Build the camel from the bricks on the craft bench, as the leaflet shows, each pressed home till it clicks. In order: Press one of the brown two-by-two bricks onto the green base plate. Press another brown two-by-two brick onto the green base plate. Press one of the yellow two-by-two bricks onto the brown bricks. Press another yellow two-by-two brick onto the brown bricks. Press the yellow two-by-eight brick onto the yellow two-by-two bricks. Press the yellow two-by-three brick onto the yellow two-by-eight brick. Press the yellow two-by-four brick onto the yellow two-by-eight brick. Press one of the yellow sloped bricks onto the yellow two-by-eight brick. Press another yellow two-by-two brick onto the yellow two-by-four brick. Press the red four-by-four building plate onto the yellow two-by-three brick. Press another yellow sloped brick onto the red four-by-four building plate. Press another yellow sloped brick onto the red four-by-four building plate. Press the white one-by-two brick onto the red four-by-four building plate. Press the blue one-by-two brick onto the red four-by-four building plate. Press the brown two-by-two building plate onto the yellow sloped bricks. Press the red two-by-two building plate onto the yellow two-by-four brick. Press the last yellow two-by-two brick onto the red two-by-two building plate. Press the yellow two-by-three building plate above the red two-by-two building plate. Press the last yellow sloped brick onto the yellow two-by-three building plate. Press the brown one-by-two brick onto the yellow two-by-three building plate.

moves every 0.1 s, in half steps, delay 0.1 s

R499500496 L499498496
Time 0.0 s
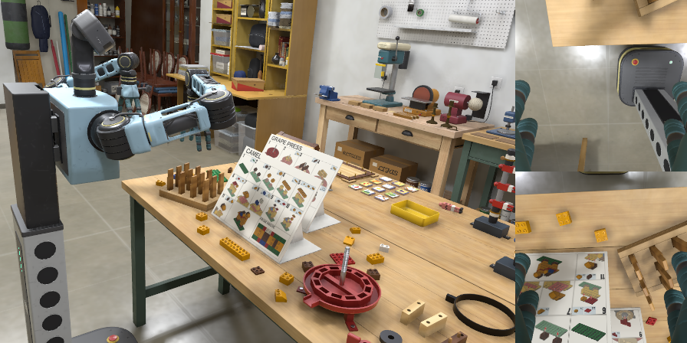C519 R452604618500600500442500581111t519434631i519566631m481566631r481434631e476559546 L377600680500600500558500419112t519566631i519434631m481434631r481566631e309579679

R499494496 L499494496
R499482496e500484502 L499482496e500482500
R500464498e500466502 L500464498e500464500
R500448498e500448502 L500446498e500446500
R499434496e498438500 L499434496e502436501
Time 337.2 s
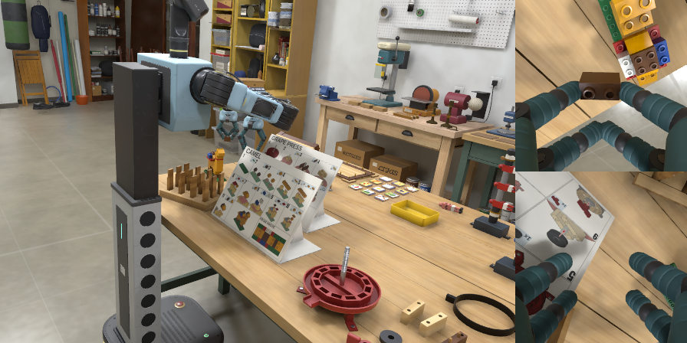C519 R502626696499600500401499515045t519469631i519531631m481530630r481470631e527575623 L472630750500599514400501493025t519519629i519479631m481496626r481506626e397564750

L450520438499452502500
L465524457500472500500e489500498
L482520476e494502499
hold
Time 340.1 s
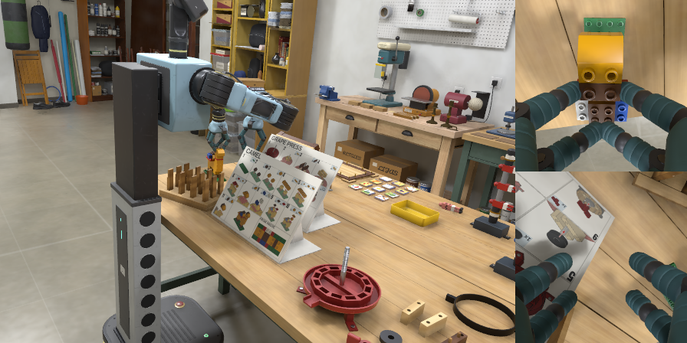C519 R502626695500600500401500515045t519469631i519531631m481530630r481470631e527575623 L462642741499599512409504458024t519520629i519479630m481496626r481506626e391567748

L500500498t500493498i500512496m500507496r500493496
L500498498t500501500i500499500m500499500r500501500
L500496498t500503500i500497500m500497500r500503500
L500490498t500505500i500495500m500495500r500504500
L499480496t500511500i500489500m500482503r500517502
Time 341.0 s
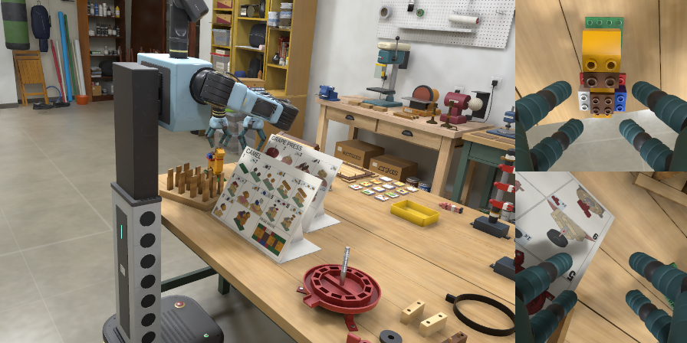C519 R502626696500600500401500515045t519469631i519531631m481530630r481470631e527575623 L462636741499599511409503458048t519532631i519468630m481475630r481526630e390566748

L500386500481502498500m500496501r500503501
L498396499483502498500
L500420498e497470503
L500442498e500480502
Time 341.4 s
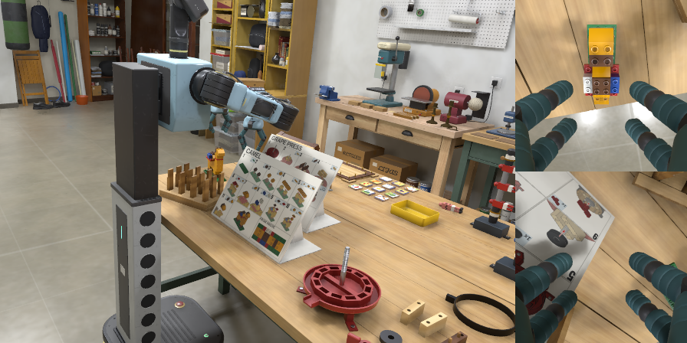C519 R502626696500600500401500515045t519469631i519531631m481530630r481470631e527575623 L462619741500600502409501459045t519531631i519469631m481470631r481530631e387561749

hold
L499484496
hold
hold
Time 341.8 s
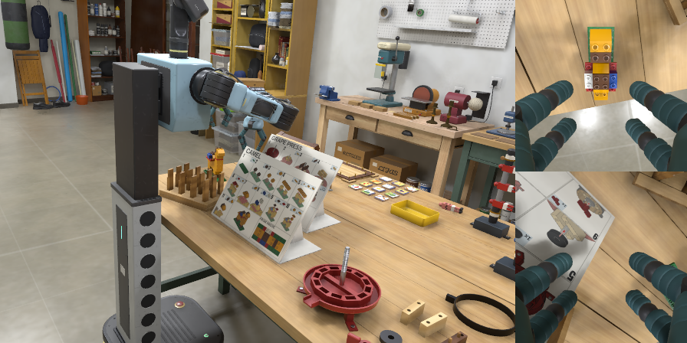C519 R502626696500600500401499515045t519469631i519531631m481530630r481470631e527575623 L462613741500600500409500459045t519531631i519469631m481470631r481530631e386558749

hold
hold
hold
hold
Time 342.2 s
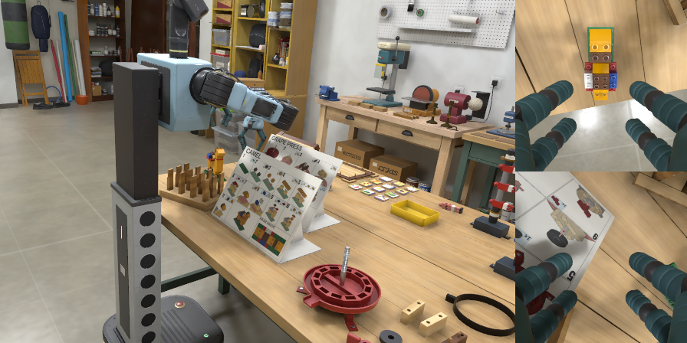C519 R502626696500600500401500515045t519469631i519531631m481530630r481470631e527575623 L462613741500600500409500459045t519531631i519469631m481470631r481530631e386558749

hold
hold
hold
hold
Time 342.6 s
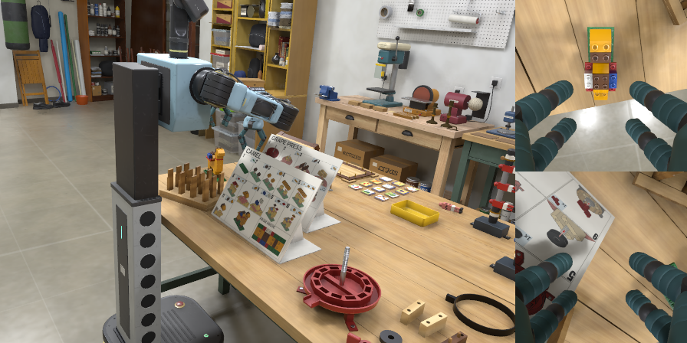C519 R502626696500600500401500515045t519469631i519531631m481530630r481470631e527575623 L462613741500600500409500459045t519531631i519469631m481470631r481530631e386558749

done
